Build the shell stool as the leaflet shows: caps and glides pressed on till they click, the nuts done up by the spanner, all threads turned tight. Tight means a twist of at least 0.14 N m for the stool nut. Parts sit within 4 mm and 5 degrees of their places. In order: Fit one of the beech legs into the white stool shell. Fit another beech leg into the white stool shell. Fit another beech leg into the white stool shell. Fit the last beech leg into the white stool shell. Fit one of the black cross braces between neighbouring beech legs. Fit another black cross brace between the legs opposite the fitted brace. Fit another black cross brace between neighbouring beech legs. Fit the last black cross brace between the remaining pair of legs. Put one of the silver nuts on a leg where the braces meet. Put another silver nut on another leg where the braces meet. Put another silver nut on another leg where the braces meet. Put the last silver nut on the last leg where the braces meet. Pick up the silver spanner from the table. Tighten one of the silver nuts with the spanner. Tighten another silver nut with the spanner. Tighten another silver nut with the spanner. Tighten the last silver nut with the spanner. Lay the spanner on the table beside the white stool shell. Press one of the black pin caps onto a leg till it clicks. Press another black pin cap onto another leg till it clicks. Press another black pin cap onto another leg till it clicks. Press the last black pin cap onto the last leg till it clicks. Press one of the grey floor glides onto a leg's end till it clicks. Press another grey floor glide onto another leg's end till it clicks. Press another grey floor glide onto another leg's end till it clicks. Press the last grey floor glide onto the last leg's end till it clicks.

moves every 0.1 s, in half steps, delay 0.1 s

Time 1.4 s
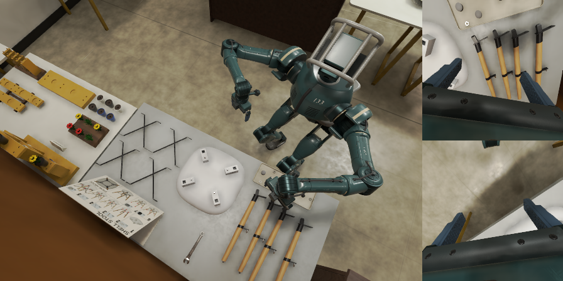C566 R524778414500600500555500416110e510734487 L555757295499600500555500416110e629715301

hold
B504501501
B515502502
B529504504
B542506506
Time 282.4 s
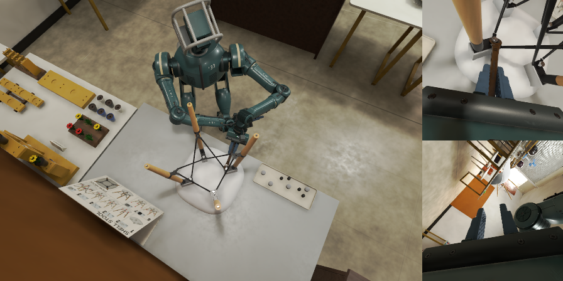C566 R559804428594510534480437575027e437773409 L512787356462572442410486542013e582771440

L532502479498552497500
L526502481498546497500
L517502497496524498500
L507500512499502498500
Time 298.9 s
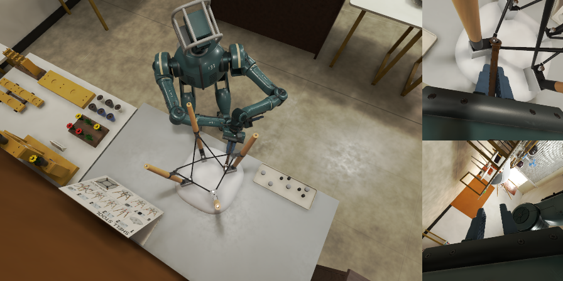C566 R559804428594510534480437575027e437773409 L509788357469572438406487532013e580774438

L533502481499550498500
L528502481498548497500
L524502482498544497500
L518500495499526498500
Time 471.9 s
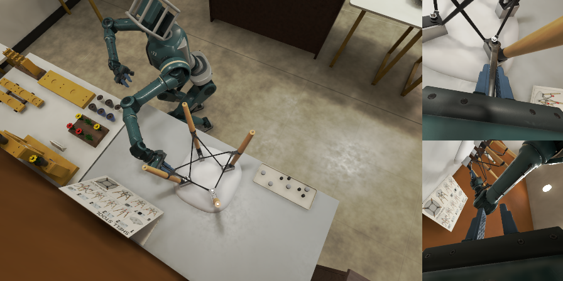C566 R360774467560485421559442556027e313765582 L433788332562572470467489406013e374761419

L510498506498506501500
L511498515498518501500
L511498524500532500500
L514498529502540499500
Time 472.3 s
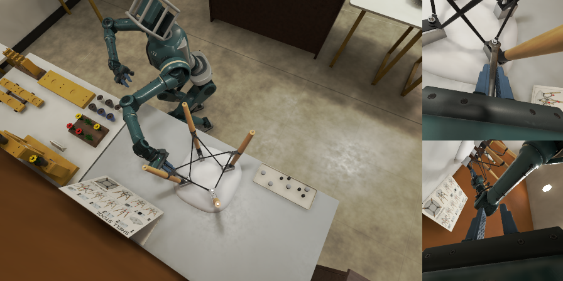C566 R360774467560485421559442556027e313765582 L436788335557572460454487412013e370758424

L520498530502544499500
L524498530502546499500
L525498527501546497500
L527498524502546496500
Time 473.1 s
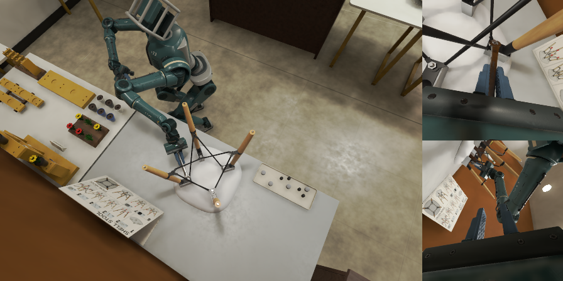C566 R360774467560485421559442556027e313765582 L446788345515572432407487466013e377732424

L512500514501522497500
L495498512502500496500
L477496504503474498500
L463496491503452501500e455512554
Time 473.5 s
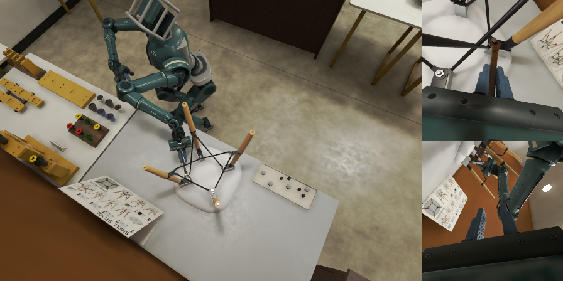C566 R360774467560485421559442556027e313765582 L446788347514572432406488467013e376732425

L461498483500446500500e463508549
L466498480498450501500
L470500476498452501500e471562510
L471504470498450501500e477604488
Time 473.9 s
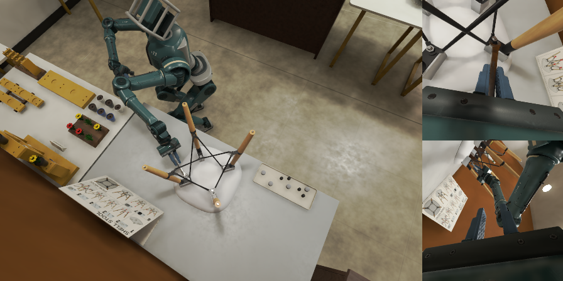C566 R360774467560485421559442556027e313765582 L438787342539572443425489434013e369740432

L474508467498448501500e495604471
L483504475500460500500
L495500491
hold
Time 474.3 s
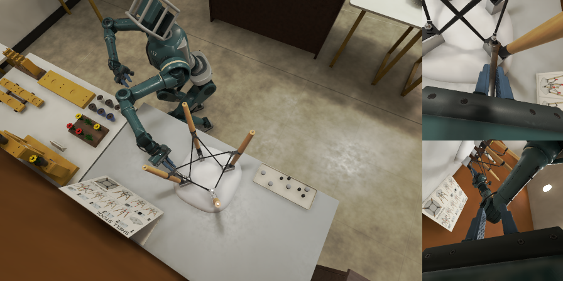C566 R360774467560485421559442556027e313765582 L434788337554572456446489417013e368755427

hold
L498500497498496501500
L496500493498492501500
L494500485500482500500
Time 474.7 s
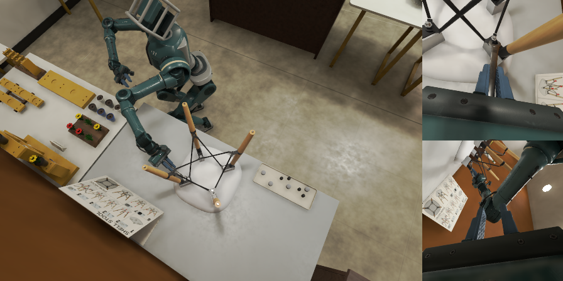C566 R360774467560485421559442556027e313765582 L434788337554572457448488415013e368755427

L493498479500472500500
L496500477500470500500
L499500482500476500500
L502500487498484501500
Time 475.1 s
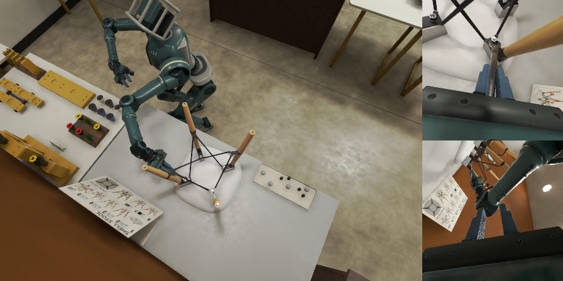C566 R360774467560485421559442556027e313765582 L433788332562572470467489406013e374760419

L504498495
L508500507499508498500
L509500516499520498500
L511498524500532500500
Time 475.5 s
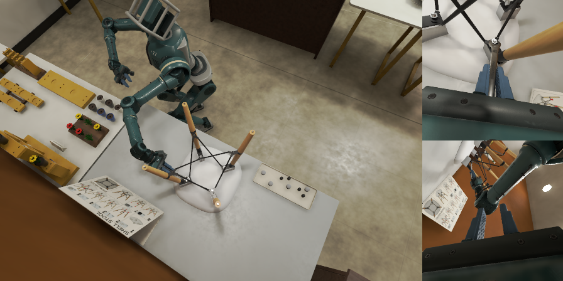C566 R360774467560485421559442556027e313765582 L435788334559572464460487409013e372759421

L518496531501542502500
L521498532500546500500
L524498530501546497500
L525498527502546496500
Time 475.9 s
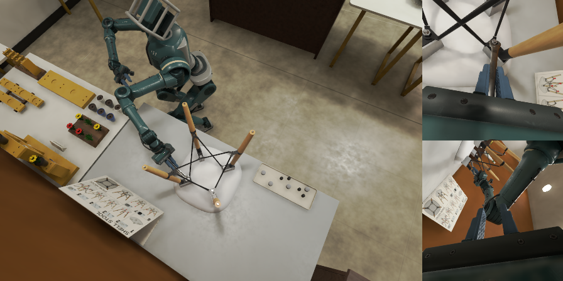C566 R360774467560485421559442556027e313765582 L439788340544572446433486427013e368745429

L527498524502546496500e521434500
L529500523502546496500e523468484
L532500519502546496500e527482471
L532500516502546496500e535482461
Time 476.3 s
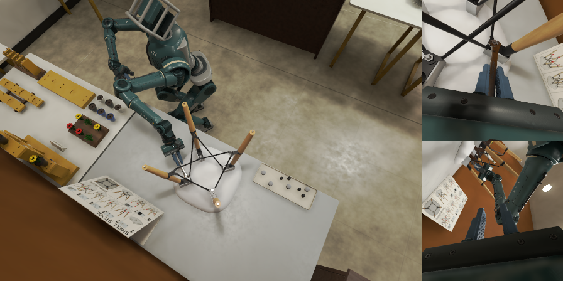C566 R360774467560485421559442556027e313765582 L444788344521571433411486457013e374734426

L528500512501542495500e540484461
L514500513500524496500
L496500514501504497500
L478498506502476499500
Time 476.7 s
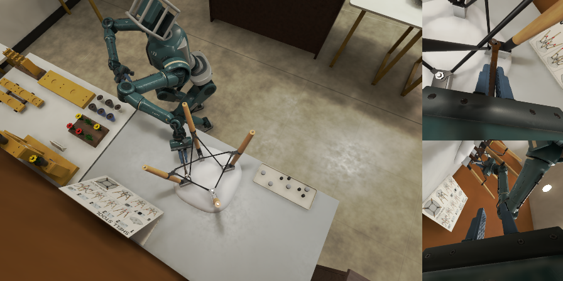C566 R360774467560485421559442556027e313765582 L447788347509571430404487475013e378732422

L464496493503454501500
L460496482503446501500
L465498479500448500500
L468500477498450501500
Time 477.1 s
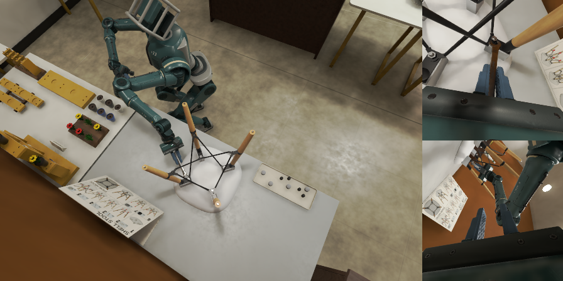C566 R360774467560485421559442556027e313765582 L440787344533572439419488442013e370737432

L470504471498448501500e480588493
L473506465500446500500e496598472
L485506474500460500500
L497500490498482501500
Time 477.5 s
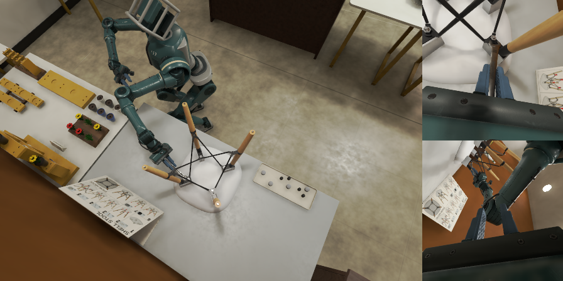C566 R360774467560485421559442556027e313765582 L434788337553572455445489417013e368754428

hold
hold
L494502490500488500500
L488500479500474500500
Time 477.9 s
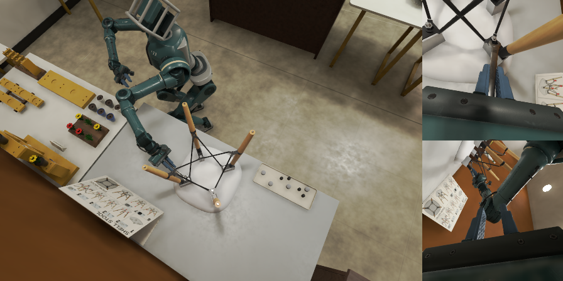C566 R360774467560485421559442556027e313765582 L434788337555572457449488415013e368756427

L490500474500466500500
L494500473500464500500
L498500476500468500500
L501500481498474501500
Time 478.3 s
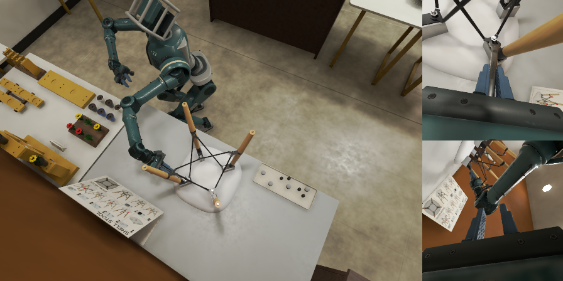C566 R360774467560485421559442556027e313765582 L432788331564572474473489404013e376760417

L505500488498484501500
L507500496
L507500508500508500500
L507498517500520500500
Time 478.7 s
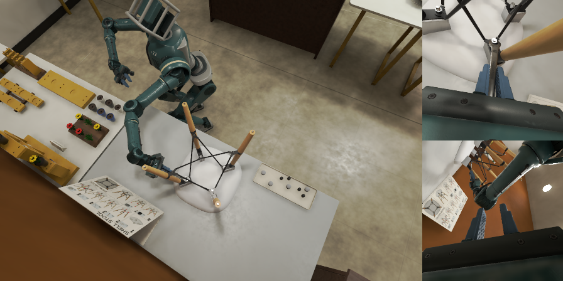C566 R360774467560485421559442556027e313765582 L434788330565572476478488403013e377761415

L510498526500534500500
L513498534500544500500
L516498537500550500500
L523496535502552499500
